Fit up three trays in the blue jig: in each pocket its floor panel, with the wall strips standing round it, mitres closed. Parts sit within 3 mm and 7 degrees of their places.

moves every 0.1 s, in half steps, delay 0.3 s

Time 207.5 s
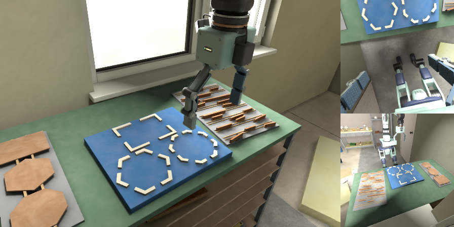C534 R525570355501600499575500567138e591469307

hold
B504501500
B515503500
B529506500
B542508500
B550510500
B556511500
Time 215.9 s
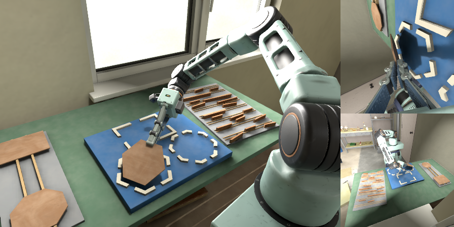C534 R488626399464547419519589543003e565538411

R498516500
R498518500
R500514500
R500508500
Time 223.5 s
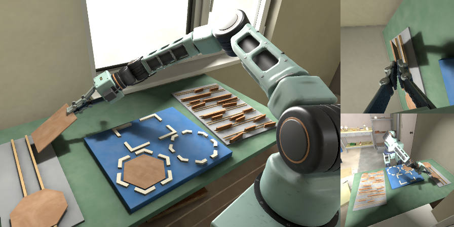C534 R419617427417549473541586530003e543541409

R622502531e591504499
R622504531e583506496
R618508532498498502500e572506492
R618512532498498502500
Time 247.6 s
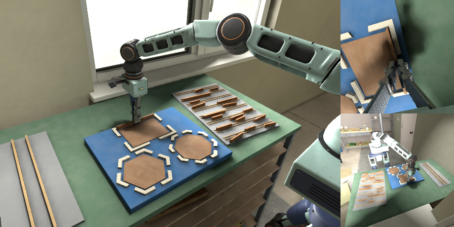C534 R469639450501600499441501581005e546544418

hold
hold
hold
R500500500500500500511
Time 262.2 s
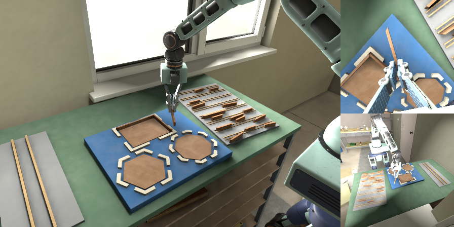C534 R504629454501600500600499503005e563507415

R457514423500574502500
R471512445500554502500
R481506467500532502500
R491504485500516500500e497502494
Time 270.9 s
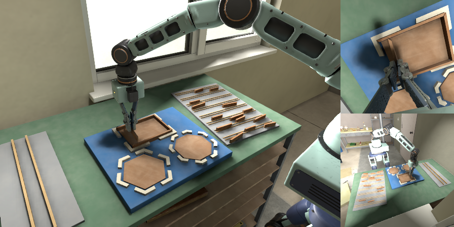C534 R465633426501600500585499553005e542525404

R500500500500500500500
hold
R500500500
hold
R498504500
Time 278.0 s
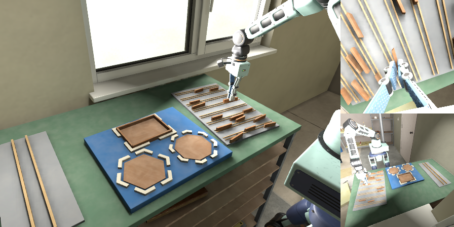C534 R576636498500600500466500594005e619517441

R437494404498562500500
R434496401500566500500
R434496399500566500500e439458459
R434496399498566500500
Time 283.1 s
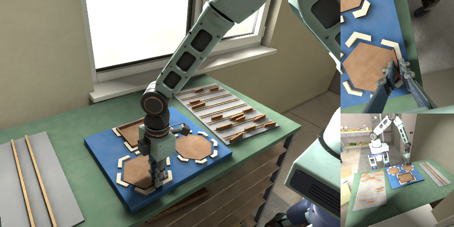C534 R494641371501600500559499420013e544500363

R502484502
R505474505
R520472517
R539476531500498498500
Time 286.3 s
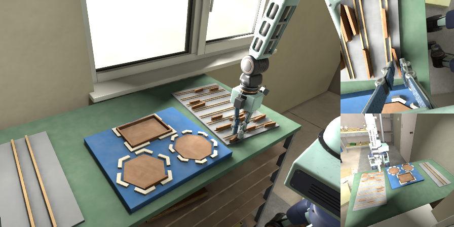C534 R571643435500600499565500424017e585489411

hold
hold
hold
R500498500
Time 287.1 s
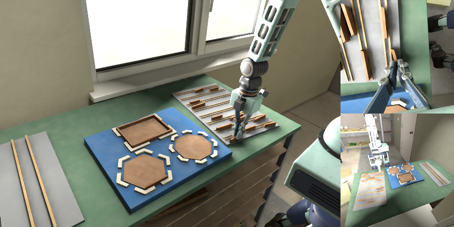C534 R571644435500600499565499424005e584490413

R479452486500486500500
R458462472500474500500
R432476454500460498500
R413488441500448498500
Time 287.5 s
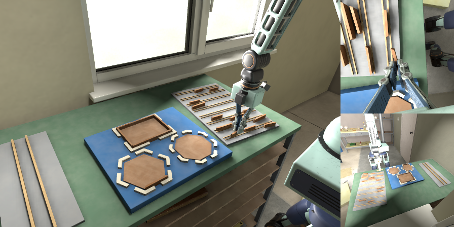C534 R570636434500600500567500425005e587485408

R402494434500440500500
R399496430498438500500
R401496432498438500500
R399494432500438500500
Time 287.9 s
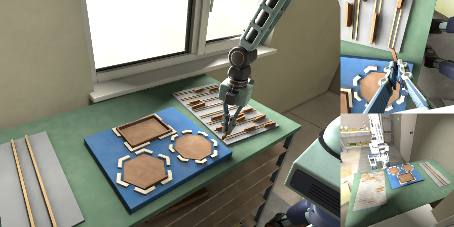C534 R557631425501600500584499447005e583482399

R397494430500440502500e462514485
R397496430498440502500
R402498434498440502500
R401500430500438500500
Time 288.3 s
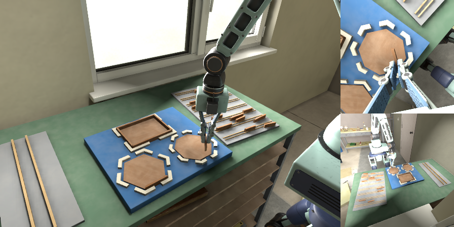C534 R532630408502600501600498498005e573484392

R399504430500438500500
R399506432500438502500
R397510432498438502500
R399512430500440502500
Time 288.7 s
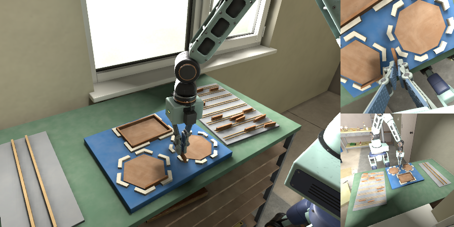C534 R510629392502600501590498543005e563489389

R411514438500446502500
R420514444500450502500
R441512460500462502500
R463508477500478502500
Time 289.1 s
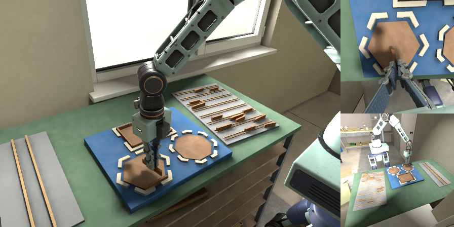C534 R491631379501600501565498576005e551499387

R484502489498490502500
hold
R500500502
R500500500
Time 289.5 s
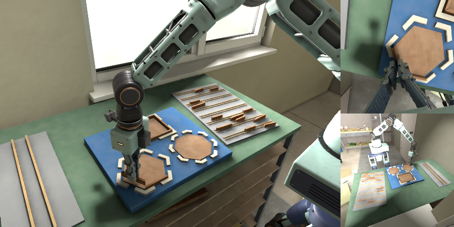C534 R477634370500600501540499592005e543507384

hold
R498504500500500498500
R496510503e494516511
R498514502498500498500e494514511
R502516502e495510505
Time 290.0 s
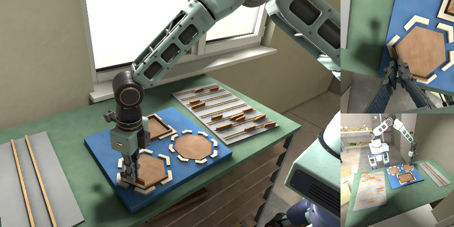C534 R477634370500600501540499592005e543508384

R502518500e494510501
R502518500e496508499
R500510498e498504498
R499504496e498502498
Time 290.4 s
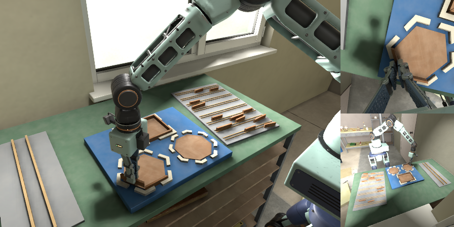C534 R476637370501600500540500592005e541510386

R499504496e498502498
R500506498e498504498
R500508498500500500500e498504500
R500506500
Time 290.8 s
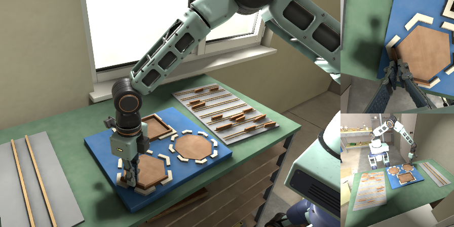C534 R476639370501600500540500592005e540512386

hold
hold
R500500500500500500511
hold
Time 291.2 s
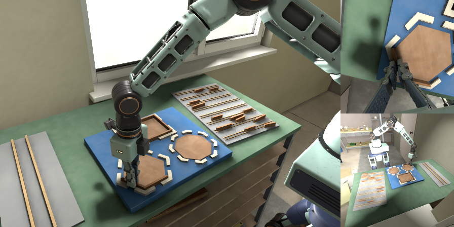C534 R476640370501600500540499592005e540512385

hold
hold
hold
R500494500
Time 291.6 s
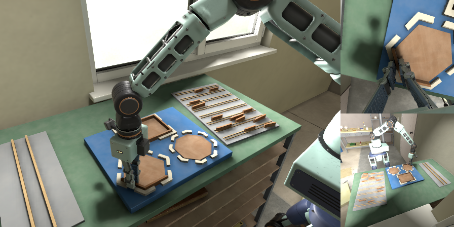C534 R476640370501600500540499592012e540512385

R502486502
R507476505500498500500
R514470511500496500500
R536472528500492500500
R560482545500488500500
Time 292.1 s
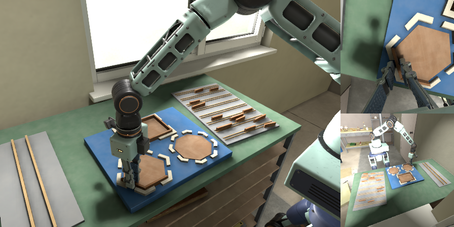C534 R476639370501600500540499592017e541511385

R580490564500482500500
R592496574500478498500
R598498577500478498500
R598498575500478498500e564470549
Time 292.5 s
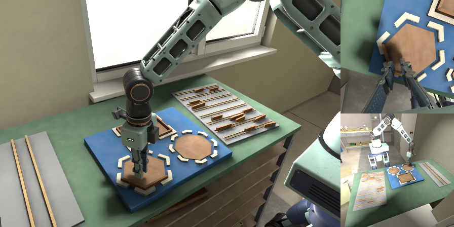C534 R484634376500600501534499594017e547504389

R598498577500478498500
R599498579500478498500
R598496577500478500500
R600496576502478500500
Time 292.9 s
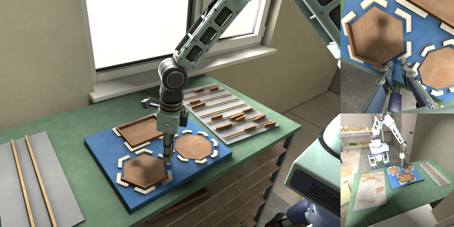C534 R502633390500600500520500598017e561495399

R598496577502478498500
R599498579500478498500
R599498579500478498500
R598498577502476498500e579496531
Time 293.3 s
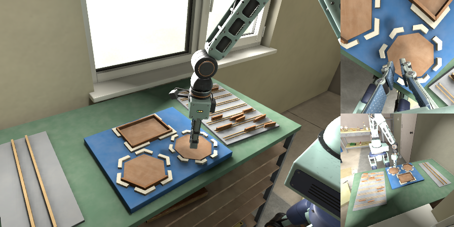C534 R527632410500600500501500600017e577490407

R598502577502476498500
R596504575500478500500
R598506577500478500500
R598506577502478498500
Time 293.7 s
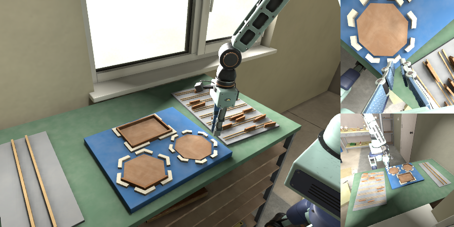C534 R549631427500600500483500599017e595488415

R598508577502478498500
R596512577502478500500
R596516577502478500500
R598518575502478498500
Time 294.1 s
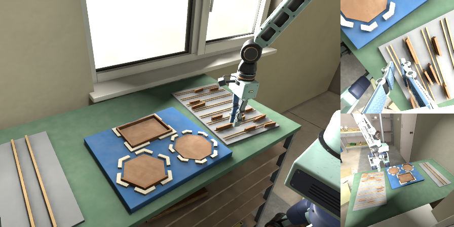C534 R570633444500600500467500594017e613490420

R589516568500480498500
R577514560500482500500e563536512
R558512548502486500500e548528507
R536508528502492500500
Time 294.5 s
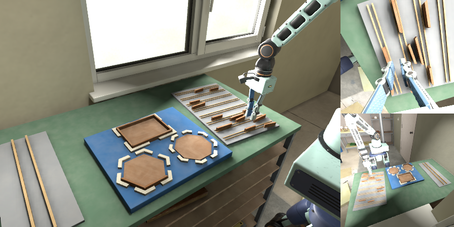C534 R592636461500600500451500587017e630496424

R517504513502496498500
hold
hold
hold
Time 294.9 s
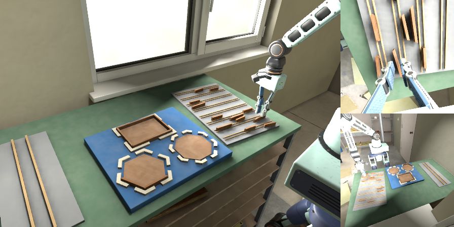C534 R605639472500600500442500582017e641502426

R500512498
R500526498
R498526500
R498518500500500500483
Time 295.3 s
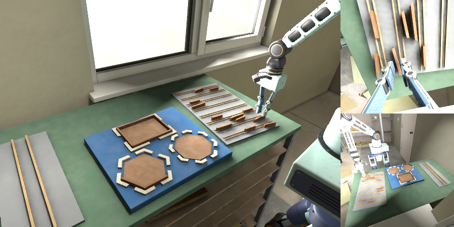C534 R606639472500600500442500581017e641502427

R500510500
hold
R500500500
hold
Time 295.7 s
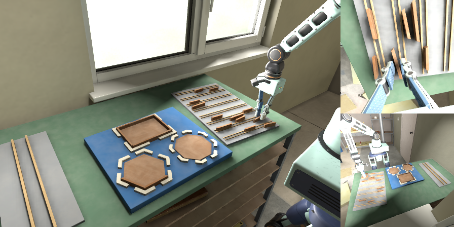C534 R605644472500600500442500581017e640505429

hold
R500498500
R500492500
R500482500
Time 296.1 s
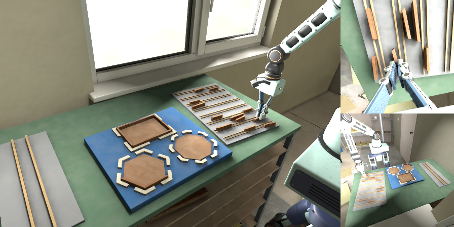C534 R605644472500600500442500581006e640505429

R500466498
R495454495500498500500
R479454488498494500500
R459462475498492500500
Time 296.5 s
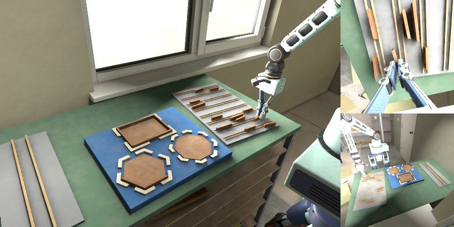C534 R605643472500600500442500581005e640504428

R435474460500486500500
R414486447500482500500
R403496441500480500500e450488504
R398500438500478500500
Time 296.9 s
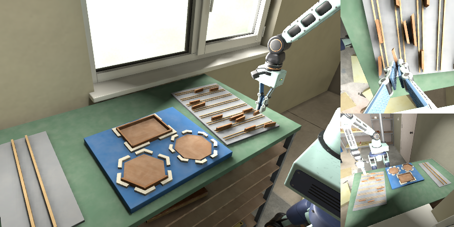C534 R601633469500600500439500579005e639498423

R400498438498478500500
R396496437498478500500
R396496437498478500500
R400496436500478502500
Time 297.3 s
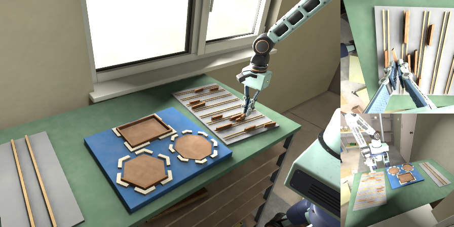C534 R581631456501600501428500569005e627494423

R400496436500478502500e438506504
R398496438500478500500e438514508
R396498439498478500500e432516505
R398498438498478502500e431516501
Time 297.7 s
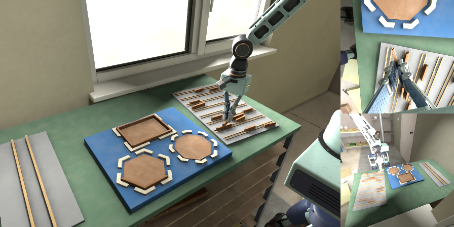C534 R561630444501600500418501557005e612493423

R400498436500478502500e431520499
R398498438500478502500
R396500437500478502500
R398502438500478500500
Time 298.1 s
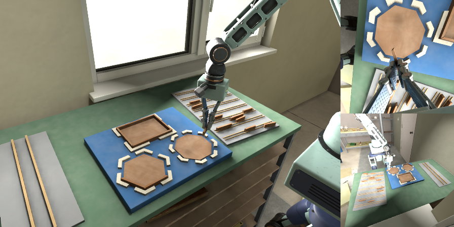C534 R536629428501600500409501541005e596496424

R398502436500478500500
R398504438500478502500
R400506438500478502500
R400508438498478502500e427550480
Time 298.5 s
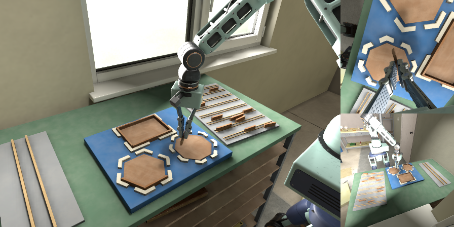C534 R516629416501600501404500527005e579503423

R398510438498478502500e426554474
R398512438500478502500e426556463
R407512443502480502500e431552458
R421512450501482504500e443544460
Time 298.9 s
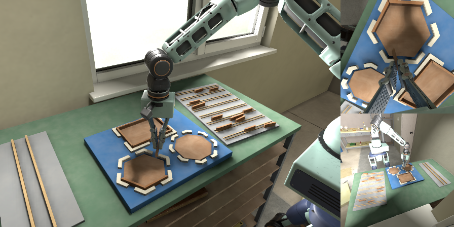C534 R491630400501600500400501508005e561512418

R442508464501488504500e461532469
R463504479500492502500
R484500491
R493500497
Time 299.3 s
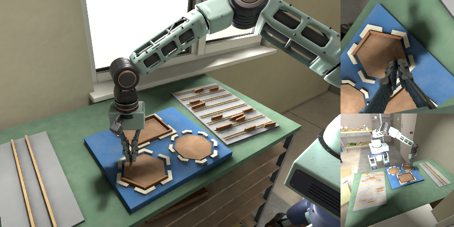C534 R471633387501600500400501492005e546524409

hold
hold
R500504502
R500510502502500500500
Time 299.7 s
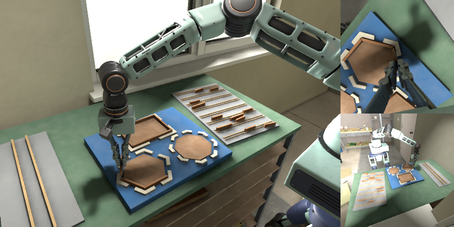C534 R466634384500600501401500489005e543528406

R500516502
R502518500
R504518499
R504516497
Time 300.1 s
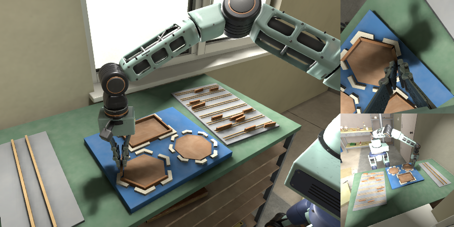C534 R466635384500600501401500489005e542528406

R500510498
R496504499
R496504499
R500506500
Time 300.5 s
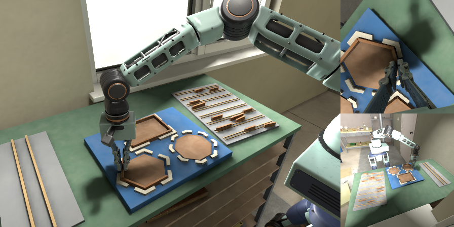C534 R466639384500600502401500489005e542530406

R500506500
R500506500
hold
hold
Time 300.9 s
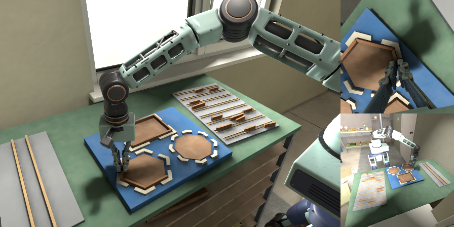C534 R466640384500600502401501489005e541531406

R500502500500500500511
hold
hold
hold
R500498500
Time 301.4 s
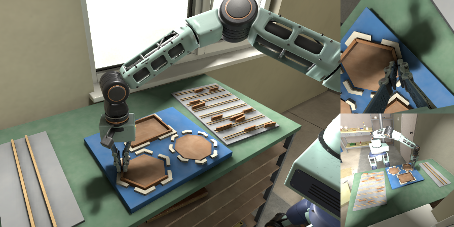C534 R466640384500600501401500489006e541531406

R500492500
R503482504500502500500
R505472507
R517470523500506500500
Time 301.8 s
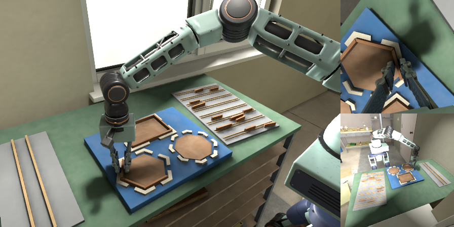C534 R466640384500600501401500489017e541531406

R532474547500514500500
R546484570500520498500
R558494589500524498500e553478551
R564498600500528500500
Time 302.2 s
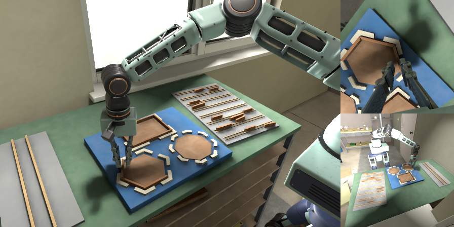C534 R467636385500600501400500490017e544527408

R569496603498530500500
R568494599498528498500
R566496601500528498500
R566498601500528500500e560488537
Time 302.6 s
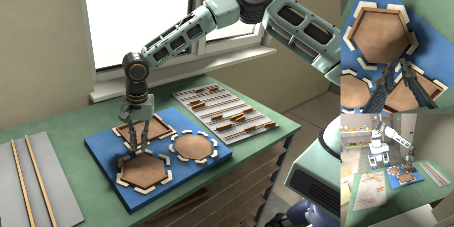C534 R478633402501600502400500506017e555520418

R566496599500528500500e560492535
R566496599500528500500e557492530
R566498599500528498500e554496528
R569502603500528498500e552502527
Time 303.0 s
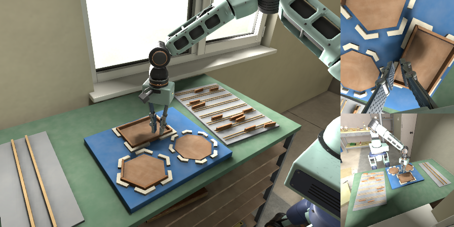C534 R494632427500600500405500531017e569516427

R568504601500528500500e550506525
R566506599500528500500e547510523
R566510599500528500500e541516523
R566514601502528500500e537522523
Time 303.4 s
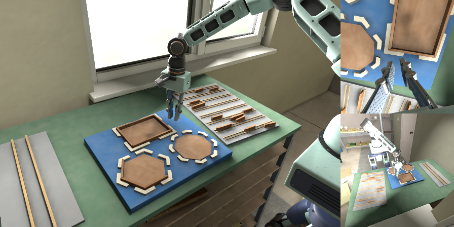C534 R509632450501600500414501551017e582515433

R566516599502528500500
R563518594500526500500
R558520587500524500500
R546516569502520500500
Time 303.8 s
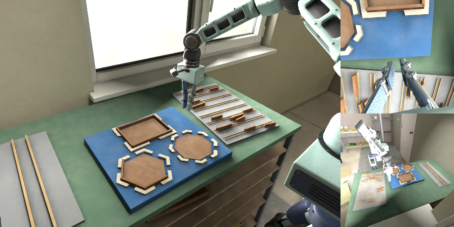C534 R522633469500600499425501566017e592519439

R532512547502514500500
R515506526502508500500
hold
R500500502
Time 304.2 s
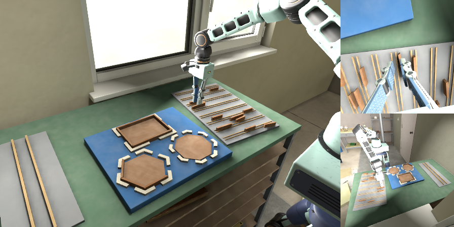C534 R535637489500600499440501580017e597526443

hold
hold
R500514500
R500526498
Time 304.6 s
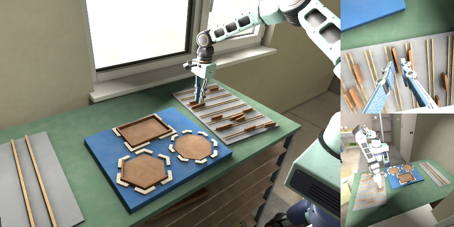C534 R538639494500600499444501583017e597528444

R500528498
R500520500500500500483
hold
R498502500
